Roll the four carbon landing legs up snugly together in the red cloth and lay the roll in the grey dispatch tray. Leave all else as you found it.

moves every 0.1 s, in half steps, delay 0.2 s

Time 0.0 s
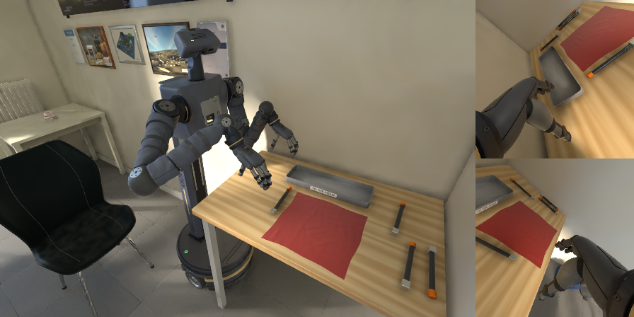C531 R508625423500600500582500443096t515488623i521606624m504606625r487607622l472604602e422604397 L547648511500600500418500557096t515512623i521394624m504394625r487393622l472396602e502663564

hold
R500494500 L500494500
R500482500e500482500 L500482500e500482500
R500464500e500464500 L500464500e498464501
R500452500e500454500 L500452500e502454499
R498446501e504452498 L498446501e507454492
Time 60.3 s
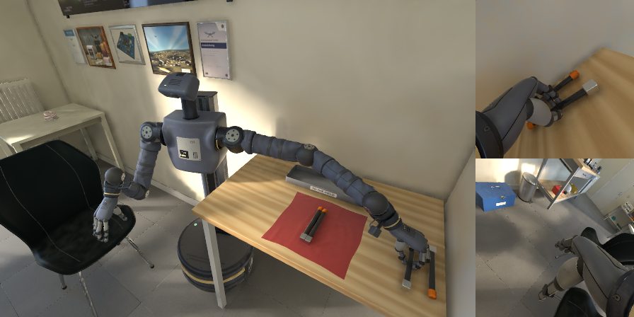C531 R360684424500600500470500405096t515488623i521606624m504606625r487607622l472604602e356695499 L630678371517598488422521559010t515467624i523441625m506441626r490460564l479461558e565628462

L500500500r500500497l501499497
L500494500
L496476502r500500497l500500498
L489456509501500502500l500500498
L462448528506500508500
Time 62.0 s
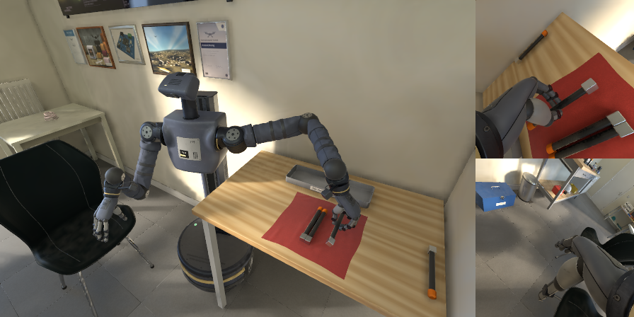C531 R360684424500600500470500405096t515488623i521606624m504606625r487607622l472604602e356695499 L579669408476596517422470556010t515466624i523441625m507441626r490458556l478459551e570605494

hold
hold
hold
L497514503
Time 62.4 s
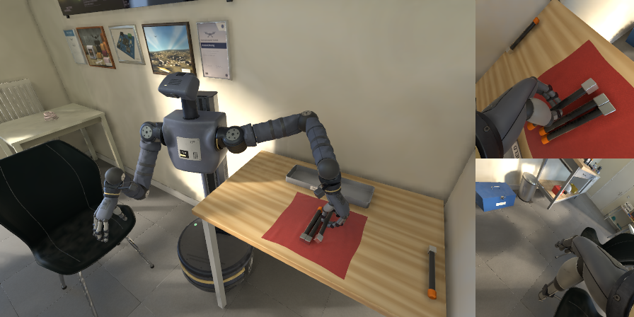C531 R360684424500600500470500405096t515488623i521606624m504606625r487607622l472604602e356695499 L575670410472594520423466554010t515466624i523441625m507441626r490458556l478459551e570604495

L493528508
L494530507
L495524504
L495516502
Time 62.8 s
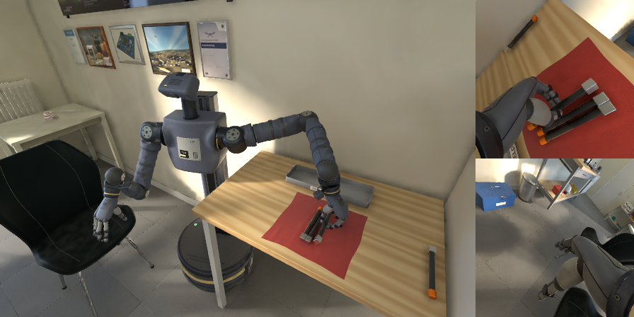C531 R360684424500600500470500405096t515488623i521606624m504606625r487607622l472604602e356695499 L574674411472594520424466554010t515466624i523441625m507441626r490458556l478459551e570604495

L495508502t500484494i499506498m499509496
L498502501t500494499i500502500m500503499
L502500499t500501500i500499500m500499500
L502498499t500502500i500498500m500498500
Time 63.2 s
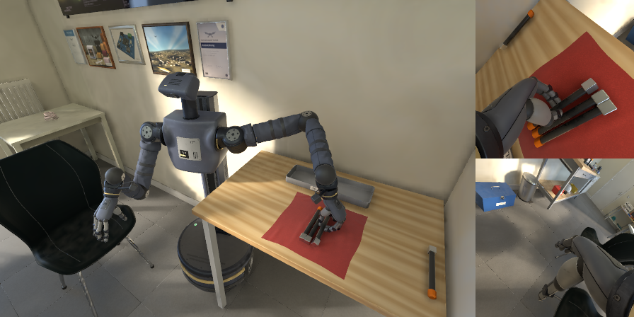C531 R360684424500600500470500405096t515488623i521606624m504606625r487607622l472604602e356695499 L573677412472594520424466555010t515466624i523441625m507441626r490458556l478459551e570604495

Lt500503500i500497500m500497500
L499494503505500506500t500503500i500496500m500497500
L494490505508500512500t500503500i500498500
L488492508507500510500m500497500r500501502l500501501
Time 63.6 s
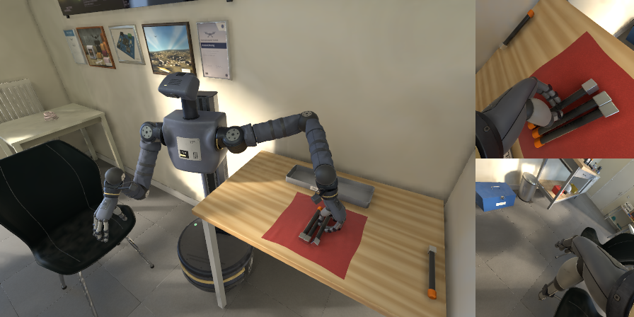C531 R360684424500600500470500405096t515488623i521606624m504606625r487607622l472604602e356695499 L573677412472594521424465554016t515469625i523438625m507438626r490458556l478459551e570604494

L486492508505500506500m500498499r500501504l500501503
L494478505
L507462497499500498500t500502500i500497500m500498499
L541460475490500487500r500502504l501501505
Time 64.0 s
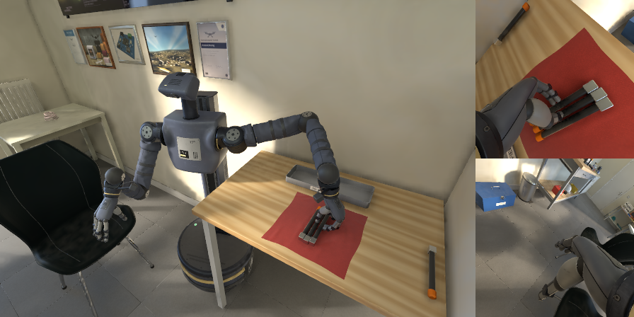C531 R360684424500600500470500405096t515488623i521606624m504606625r487607622l472604602e356695499 L571674413465590525426457552021t515472625i523436625m507435626r490459559l478460553e570604494

L576468455482498475500l501501504
L596482441479498468500r500502503l501501504e503516481
L605492435478498466500r500500502
L606496434475498465500l500500502
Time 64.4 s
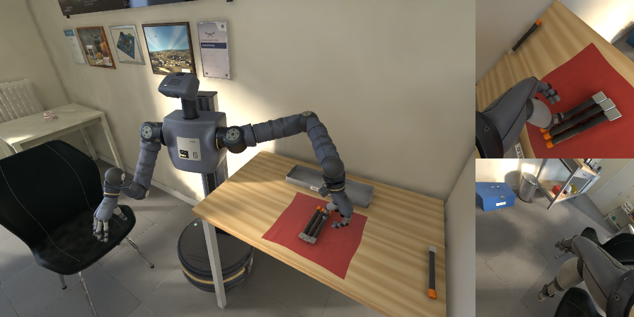C531 R360684424500600500470500405096t515488623i521606624m504606625r487607622l472604602e356695499 L583667407477596517421471555025t515473625i523433625m507433625r490461563l479461558e571606492

L607498436475498465500r500499501
L607500436475498463500r500499501
L609500435475500463500r500499501
L608502433475500465500
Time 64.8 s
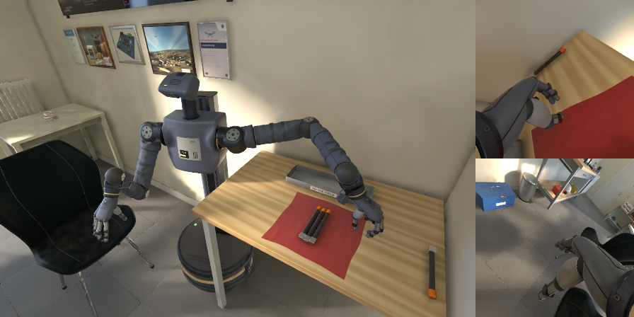C531 R360684424500600500470500405096t515488623i521606624m504606625r487607622l472604602e356695499 L606666392501600500417501556025t515473625i523433625m507433625r490460565l479461560e571610484

L606502434475498465500
L603500436475498465500
L596500441478498466500
L574500455481498473500
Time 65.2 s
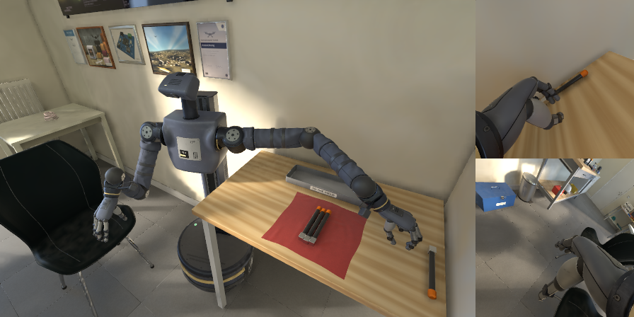C531 R360684424500600500470500405096t515488623i521606624m504606625r487607622l472604602e356695499 L631666378526595483421531553025t515473625i523433625m507433625r490459566l479461560e569620472

L550502469487500482500
L526498484493500490500
hold
hold
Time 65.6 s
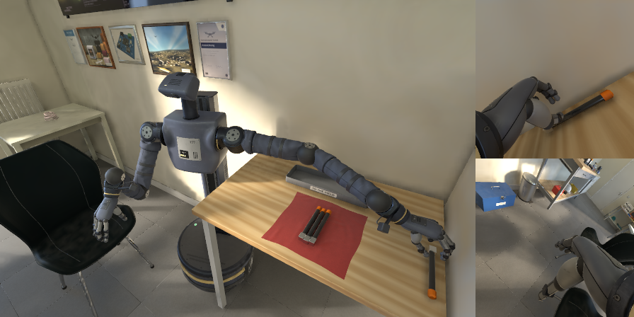C531 R360684424500600500470500405096t515488623i521606624m504606625r487607622l472604602e356695499 L645666369540588473427548548025t515473625i523433625m507433625r490459566l479461560e564628461

L500500500499500498500
hold
hold
L496516502505500506500
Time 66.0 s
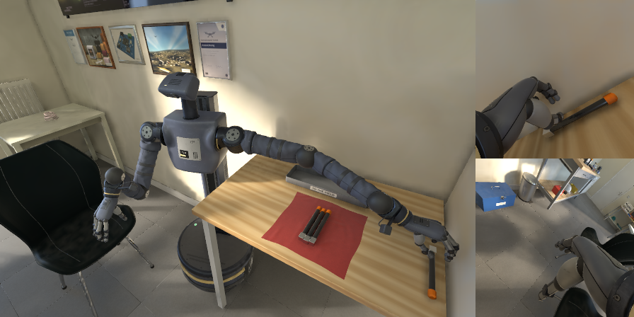C531 R360684424500600500470500405096t515488623i521606624m504606625r487607622l472604602e356695499 L646666368542587473427550547025t515473625i523433625m507433625r490459566l479461560e564628461

L493532503508500512500
L496540500508500512500
L500538500506500508500
L502530499502500505500
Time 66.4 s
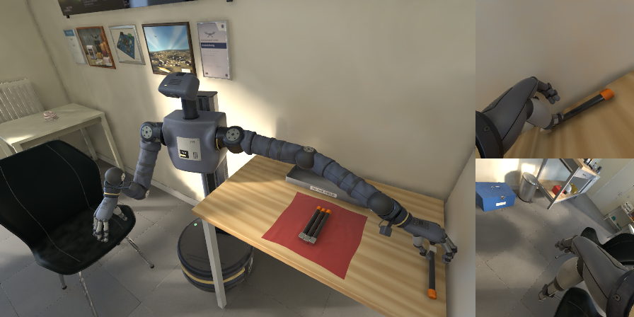C531 R360684424500600500470500405096t515488623i521606624m504606625r487607622l472604602e356695499 L645671369537590476425544549025t515473625i523433625m507433625r490459566l479461560e563630458

L500520500
L500512500
L500506500t500497500i501503500m499503500
L500508500t501495499i500501500m499502500l500500499
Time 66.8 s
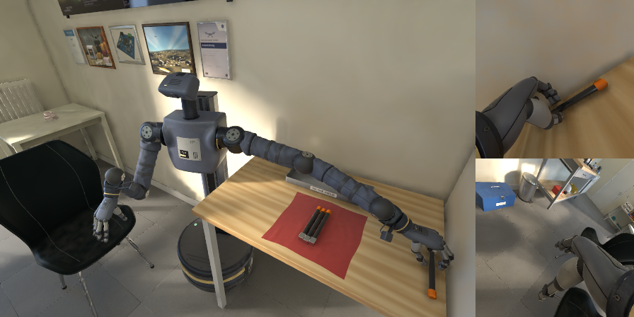C531 R360684424500600500470500405096t515488623i521606624m504606625r487607622l472604602e356695499 L645676369534591477423541550025t515473624i523433625m507433625r490459566l479461560e561633455

L502508499t501489497i500504499m499505498r500500497l500500497
L502506499t502484495i499507498m500507497l501500497
L502504499t502484495i499509498m500508497r500500497
Li499507498m500507498r500500497l501499497
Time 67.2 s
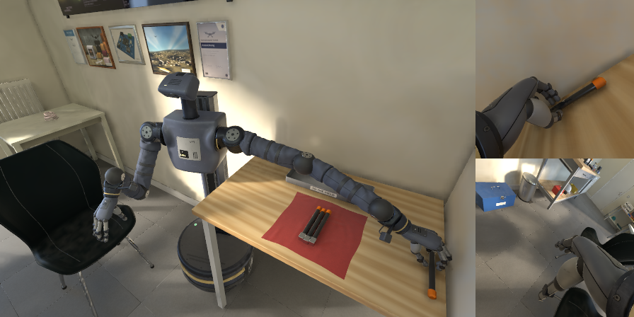C531 R360684424500600500470500405096t515488623i521606624m504606625r487607622l472604602e356695499 L645678369534591478423540550013t516464622i523436625m506437624r490459564l478461558e561633455

Lt501487496i499508498m500508498
L500502500t501487495r499500497l500500498
Lt501486495i499509498m499509497r499500497l500500498
Ll500500498
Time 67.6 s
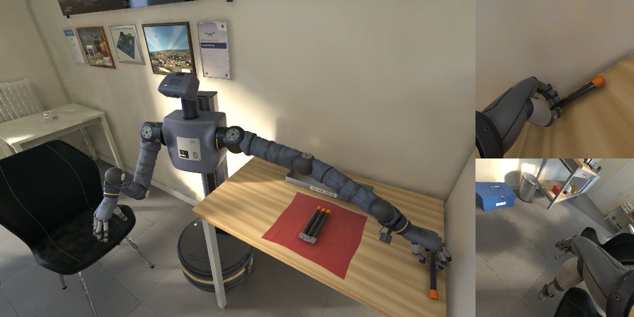C531 R360684424500600500470500405096t515488623i521606624m504606625r487607622l472604602e356695499 L645678369534591477423541550009t516462622i523438625m506438624r491459561l479460555e561633455

L500500500i499509497r500499497l500499498
L500498500l500499498
L498492501t501485494i499509497m500510496
L495484504
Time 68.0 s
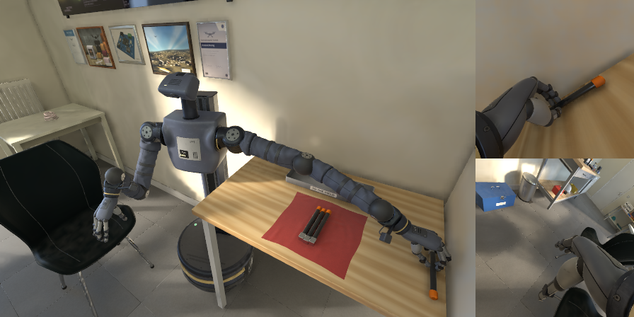C531 R360684424500600500470500405096t515488623i521606624m504606625r487607622l472604602e356695499 L645677369534591478424541550008t516462623i524439625m506439624r490459557l478460552e561633455

L489474509t501488496i499506498m500507498r500498499l500499500
L482470513t500494498i499503499m500504499r500499500
L487478510t500498500i499501500m500502500r500500502l501500502
Lm500502499r500501504l501501503
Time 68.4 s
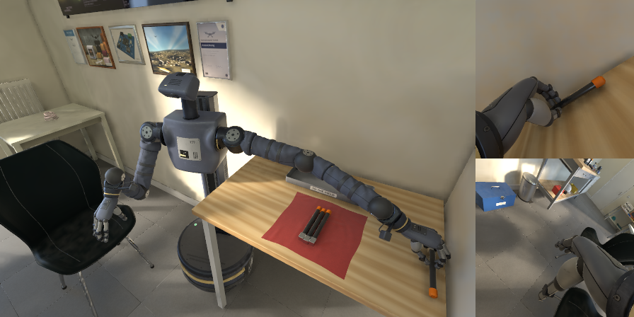C531 R360684424500600500470500405096t515488623i521606624m504606625r487607622l472604602e356695499 L643674370534591478423541550008t516463623i524439625m506439625r490458556l478459551e564629461

L497500499t500496499i500502500m500503499
Lt500496499i500502499m500502499r500500502l500501502
Lt500496499i500503499m500502499
Lt499503502i501502501m500502501r500501506l500501505
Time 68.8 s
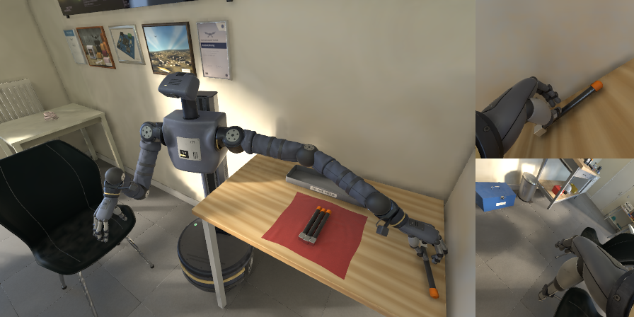C531 R360684424500600500470500405096t515488623i521606624m504606625r487607622l472604602e356695499 L642672371534591478423541550004t516460623i523441625m506442624r490459560l479459554e565628462

hold
Lt500505502i500500501m500499502
L502500504501498502500t500503500i500499500m500497500
L504500509505492506500t500506500i500495500m500494500
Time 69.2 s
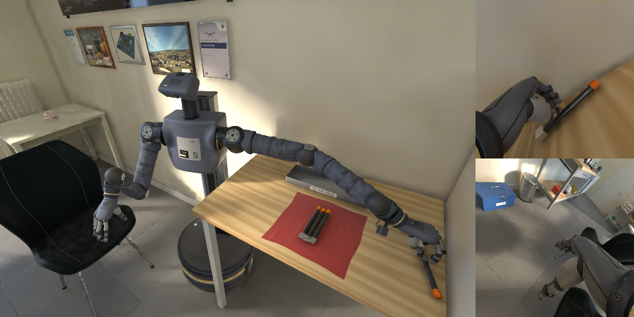C531 R360684424500600500470500405096t515488623i521606624m504606625r487607622l472604602e356695499 L642672371534591478423541550004t515462624i524443625m506443625r490460565l478461559e565628462

L506500513507490510500t500510500i500491500m500491500
L504500514506490513500t500510500i500491500m500491500
L504500514505488511500
L504500514507488510500i500497500
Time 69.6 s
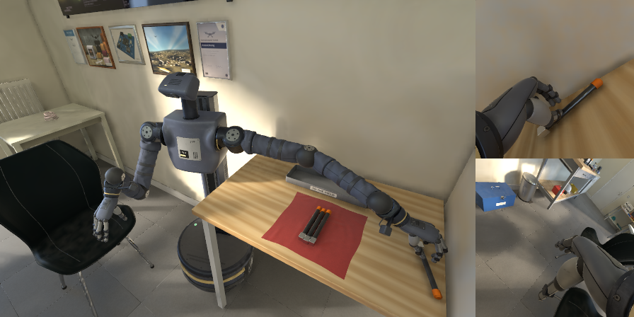C531 R360684424500600500470500405096t515488623i521606624m504606625r487607622l472604602e356695499 L643672373530594482419535547019t515470624i524436625m506436625r490460566l478461559e564629460

L506502513507490510500
L506502513508490512500
L503508512504492509500
L501516506502496504500
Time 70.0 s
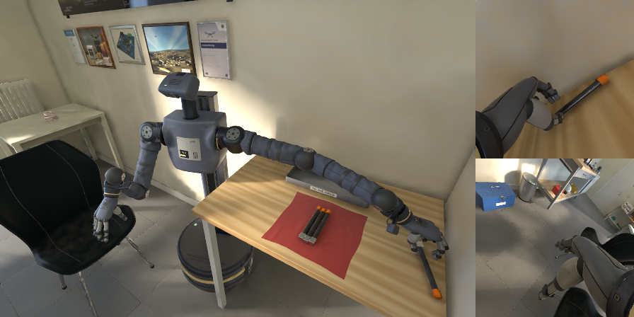C531 R360684424500600500470500405096t515488623i521606624m504606625r487607622l472604602e356695499 L644672376523597489413526541028t515475624i524432625m506431625r490460566l478461559e561630455

L502522504
L500522500
L500516500
L497510499
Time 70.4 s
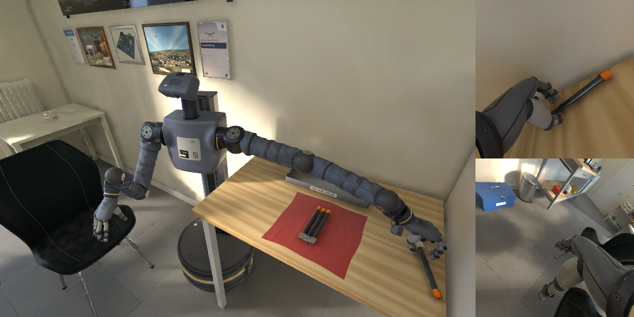C531 R360684424500600500470500405096t515488623i521606624m504606625r487607622l472604602e356695499 L644676377521597491411522539028t515475624i524432625m506431625r490460566l478461559e560631453

hold
L501506497
L501506497
Lt500502501
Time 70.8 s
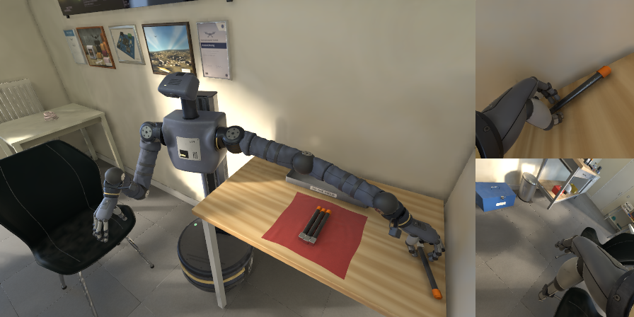C531 R360684424500600500470500405096t515488623i521606624m504606625r487607622l472604602e356695499 L644677378521597491411523539026t515473624i524432625m506431625r490460566l478461559e560631453

Lt501503501
Lt500497501i500505500m500504500
hold
Lt500496500i500505500m500504500
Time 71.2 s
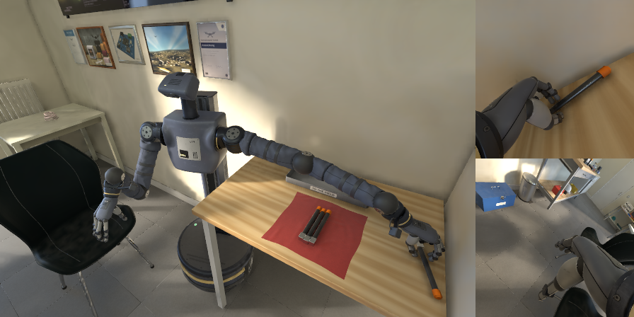C531 R360684424500600500470500405096t515488623i521606624m504606625r487607622l472604602e356695499 L643677378520597491411522539025t515473624i524433625m506432625r490460566l478461559e560631453

Lt500495500i500505500m500504500
Lt500495500i500505500m500504500
Lt500496500i500506500m500504500
Lt500501500i500501500m500505500
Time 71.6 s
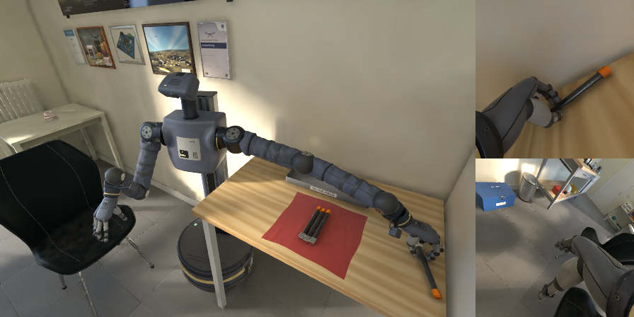C531 R360684424500600500470500405096t515488623i521606624m504606625r487607622l472604602e356695499 L643677377520597491411522539015t515468625i524439626m506438625r490460566l478461559e560631453

hold
Lt501491498i499506498m500502499r500500499
Lt502483495i498510497m500504497r500500497l501500498
Lt502476492i498513496m500507496
Lm500508496r500500497l501500497
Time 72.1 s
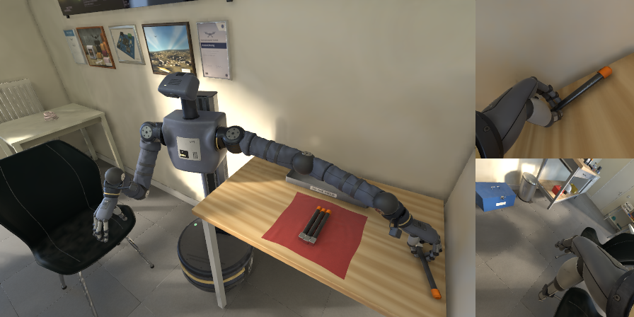C531 R360684424500600500470500405096t515488623i521606624m504606625r487607622l472604602e356695499 L644677377521597491411523539011t515467624i524440626m506441625r490460565l479461559e560631453

Li498513495r500500497
L501500497t502479492r500500497l500500498
L499496498r500500497l500500498
L496490502
L494482507i497512496r500499497l500499498
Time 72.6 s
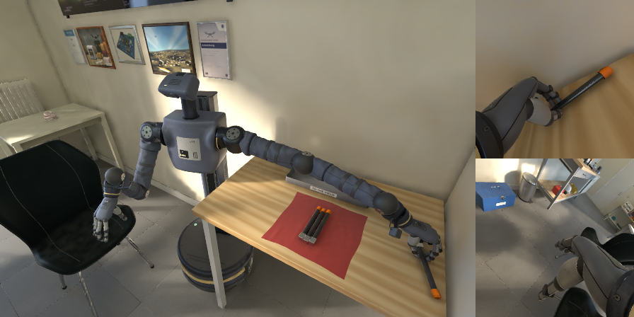C531 R360684424500600500470500405096t515488623i521606624m504606625r487607622l472604602e356695499 L644677377521597491411523539010t515466624i525441626m507441624r490460561l479460555e560631453

L489472509
L482470513t504479492l500499498
L473470519r499499498l500499498
L475476518
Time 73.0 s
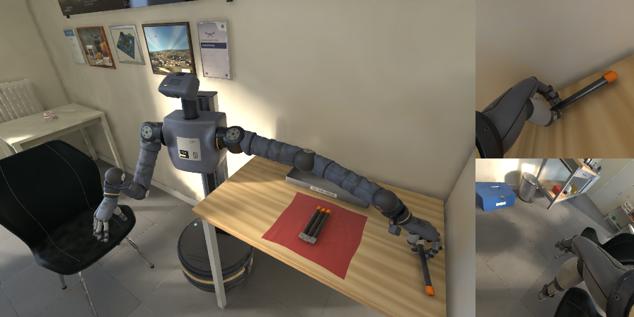C531 R360684424500600500470500405096t515488623i521606624m504606625r487607622l472604602e356695499 L642673378521597491411523539010t514466624i524441626m507441625r491459558l479459553e564628460

L485488511
Lr500498499
L500502500501500502500
hold
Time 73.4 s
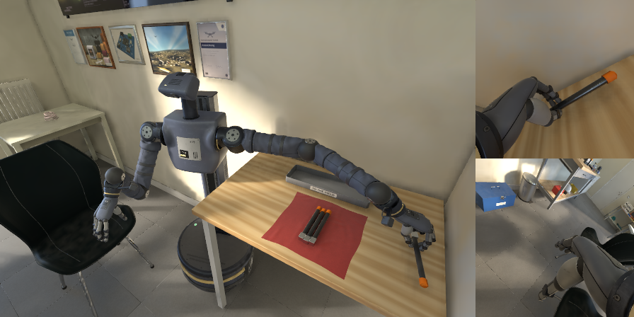C531 R360684424500600500470500405096t515488623i521606624m504606625r487607622l472604602e356695499 L638669381521597491411523539010t514466624i524441626m507441625r490458556l478459551e567624467

L500498500
hold
hold
hold
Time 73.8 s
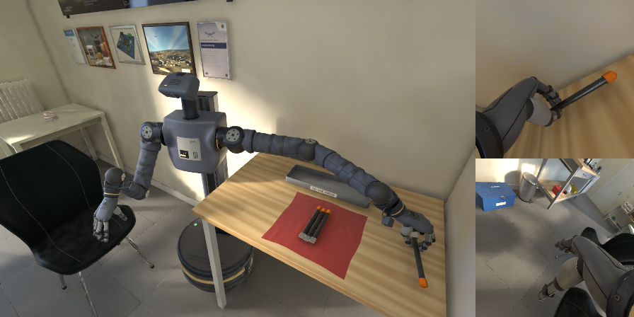C531 R360684424500600500470500405096t515488623i521606624m504606625r487607622l472604602e356695499 L638670381520598491411522539010t514466624i524441626m507441625r490457556l478459551e567624466

L489492509
L473482519
L452472535e518454564
L433470546500502500500
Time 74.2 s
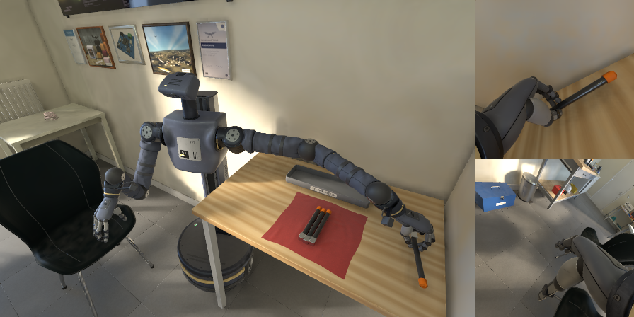C531 R360684424500600500470500405096t515488623i521606624m504606625r487607622l472604602e356695499 L636669382520598491411522539010t514466624i524441626m507441625r490457556l478459551e568621470

L420480556499508503500
L410490563498512505500t505479492m499509496
L405496567499514507500
L403500568499516507500
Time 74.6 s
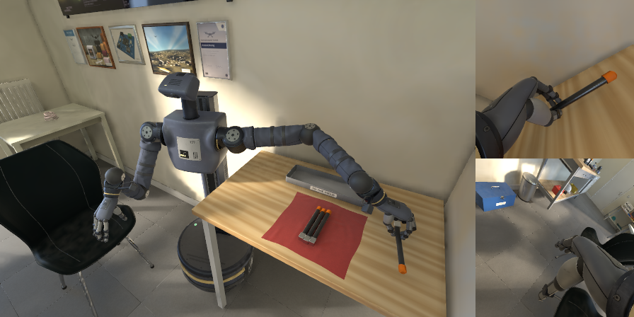C531 R360684424500600500470500405096t515488623i521606624m504606625r487607622l472604602e356695499 L622664392520597490412522542010t514466624i524441626m507441625r490457556l478459551e571607488

L403502566499516507500
L404500565499514507500e486472576
L405500563499514507500
L407502562501514506500
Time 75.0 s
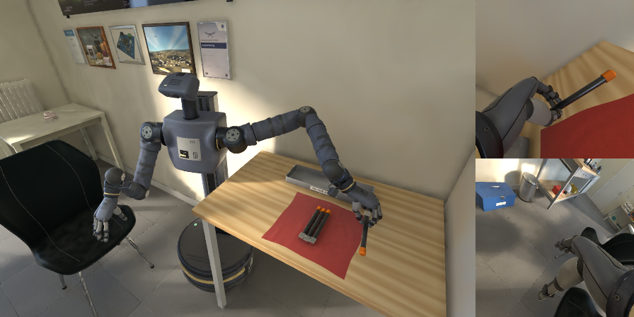C531 R360684424500600500470500405096t515488623i521606624m504606625r487607622l472604602e356695499 L601664406515598486416520551010t515466624i524441626m507441625r490457556l478459551e568598506

L415506559500510504500
L426510551
L444510536
L462508524
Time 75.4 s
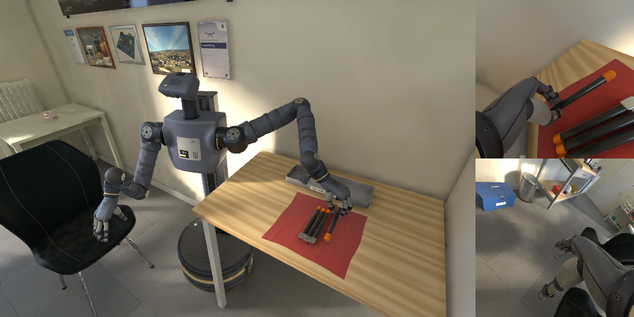C531 R360684424500600500470500405096t515488623i521606624m504606625r487607622l472604602e356695499 L582665419511598485420518557010t515466624i524441626m507441625r490457556l478459551e564595518

L482504513
hold
hold
hold
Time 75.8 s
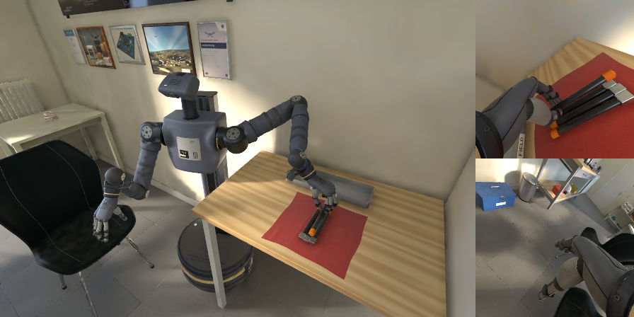C531 R360684424500600500470500405096t515488623i521606624m504606625r487607622l472604602e356695499 L575666424510598485420517558010t515466624i524441626m507441625r490457556l478459551e563594520

L499512498500504500500
L500524500500506500500
L500528500
L500524500500502500500
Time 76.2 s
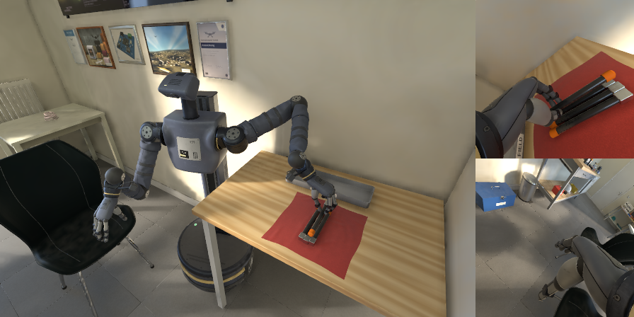C531 R360684424500600500470500405096t515488623i521606624m504606625r487607622l472604602e356695499 L575669424510598485421517559010t515466624i524441626m507441625r490457556l478459551e564595520

L500516500
L500508500t504484495i498510497m499506498
Lt501494498i499503499m500502499
Lt500501500i500499500m500499500
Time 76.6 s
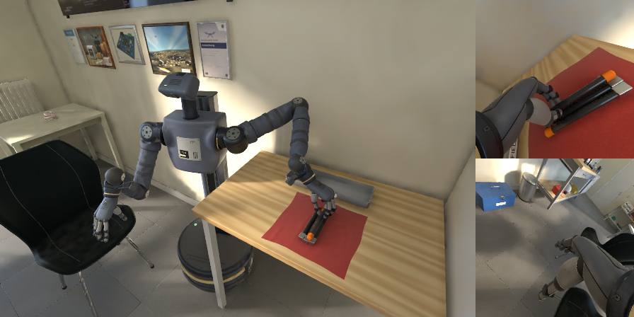C531 R360684424500600500470500405096t515488623i521606624m504606625r487607622l472604602e356695499 L575672424510598484422517560010t515466624i524440626m506441625r490457556l478459551e565596519

Lt500502500i500498500m500498500
Lt500503500i500497500m500497500
Lt500504500i500496500m500496500
hold
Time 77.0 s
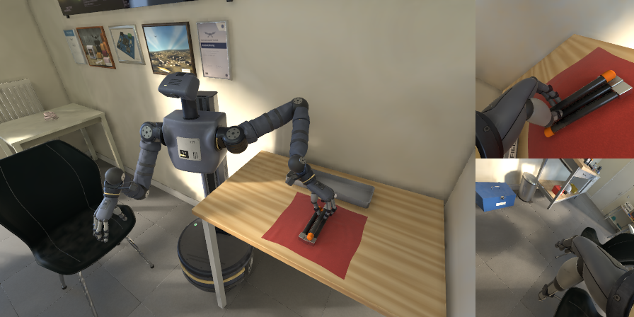C531 R360684424500600500470500405096t515488623i521606624m504606625r487607622l472604602e356695499 L575673424510598485422517560015t514469624i524438626m506438625r490457556l478459551e565597519

Lm500499500r500501502l500501503
Li500499499r500502506
Lt501500500i500500499m500500501r500502504l501503504
L500496500r500502506l501501504
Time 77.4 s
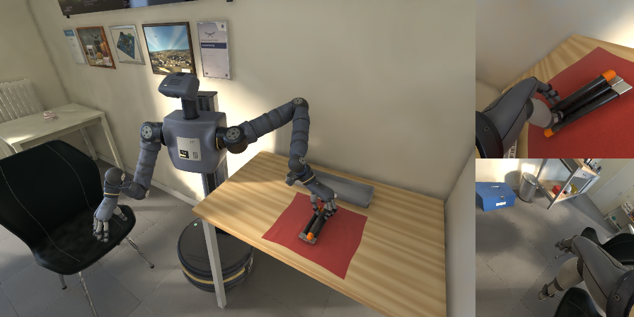C531 R360684424500600500470500405096t515488623i521606624m504606625r487607622l472604602e356695499 L575673424510598485422517560021t514471624i524435626m506436625r490458558l478459553e565597519

L498478501m500499500r500501505l501501504
L492460497500504500500t500504500i500496500m500495500
L468452482501526497500t500511500i500489500m500489500r500500502l500500502
L438456465503550497500m500490500r500500501
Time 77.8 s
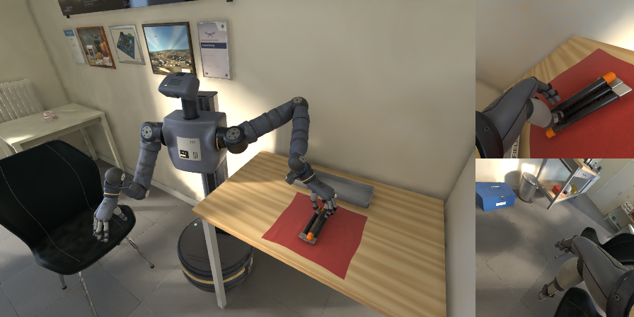C531 R360684424500600500470500405096t515488623i521606624m504606625r487607622l472604602e356695499 L574668423510598485423517561023t515472624i524434625m506434625r490460565l479461558e564595520

L418464449504566494500r500500501l500500501
L412470446504572494500e498480477
L425478455503560497500e500486476
L448484468501542497500e501490478
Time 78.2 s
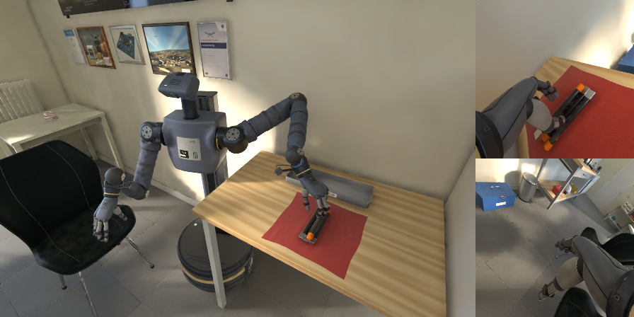C531 R360684424500600500470500405096t515488623i521606624m504606625r487607622l472604602e356695499 L558660414507598484457517589043t515482624i524424625m506424625r490460566l479461559e562590517

L473492484500522500500e501492487
Le499494498
hold
hold
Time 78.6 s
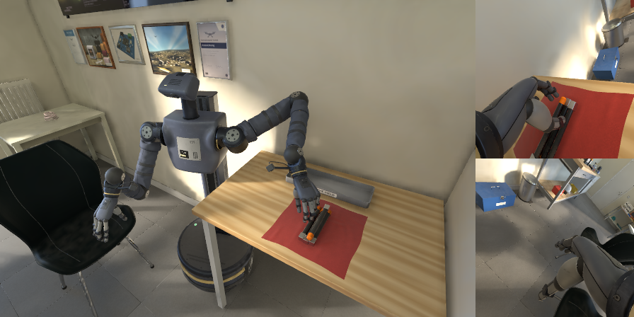C531 R360684424500600500470500405096t515488623i521606624m504606625r487607622l472604602e356695499 L551658409504599484476517596043t515482624i524424625m506424625r490460566l479461559e562588514

hold
R500494500 L500496500
R500486500e500484500 L500486500e500486500
R500474500e499472503 L500474500e502474499
R500466500e500462504 L500466500e502464499
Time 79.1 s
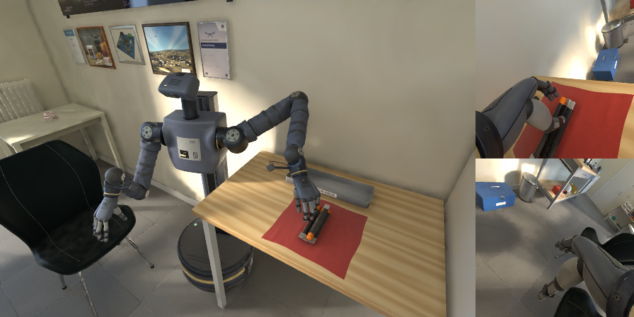C531 R360683424500600500470500405096t515488623i521606624m504606625r487607622l472604602e356694498 L551658409504599483475517595043t515482624i524424625m506424625r490460566l479461559e562587514

R500458500e500458500 L500458500e500458500
R500450500e499454494 L500448500e497452503
R500448500e499454492 L500446500e495452504
R498452501e500456496 L500454500e499456503
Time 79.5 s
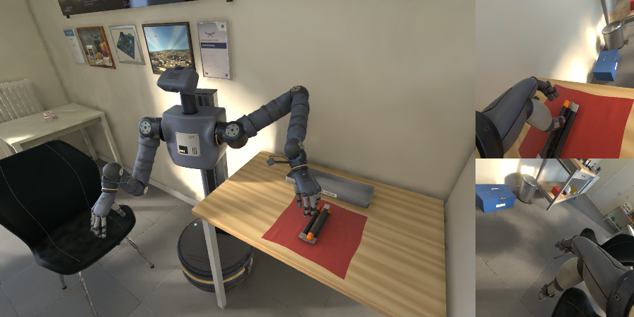C531 R360674424500600500470500405096t515488623i521606624m504606625r487607622l472604602e355685498 L551649409504599483475517595043t515482624i524424625m506424625r490460566l479461559e562578515

R498458501e500458500 L500460500e500458500
R500460500e500458500 L500460500e500458500
R500458500e500458500 L500458500e499458503
R500460500e500458500 L500458500e501460502
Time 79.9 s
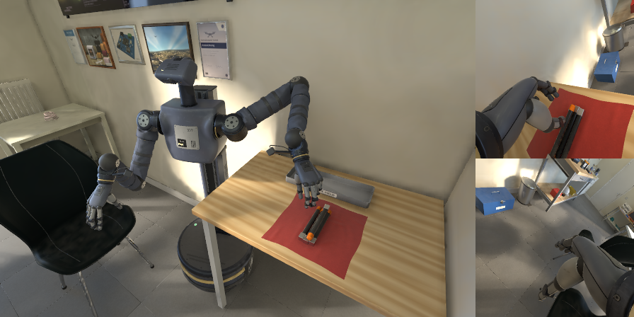C531 R360664424500600500470500405096t515488623i521606624m504606625r487607622l472604602e355676497 L551639409504599483475517595043t515482624i524424625m506424625r490460566l479461559e562568515

R500458500e500460500 L500458500e501460502
R500460500e501460502 L500460500e500460500
R500458500e500458500 L500458500e500458500
R500462500e501460502 L500460500e500458500
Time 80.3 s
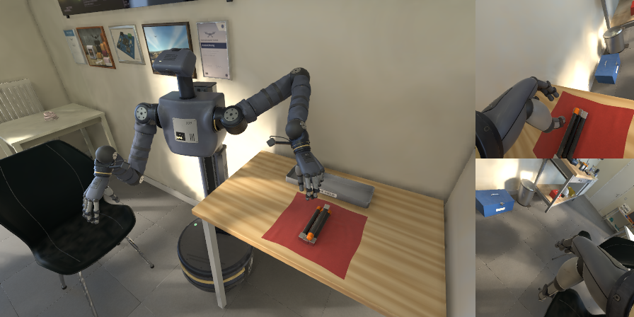C531 R360655424500600500470500405096t515488623i521606624m504606625r487607622l472604602e355667497 L551630409504599483475517595043t515482624i524424625m506424625r490460566l479461559e562559515

R498460501e500460500 L498460501e500458500
R498458501e500460500 L498460501e499460503
R500460500e501460502 L500462500e501462502
R500460500e501460502 L500460500e501460502
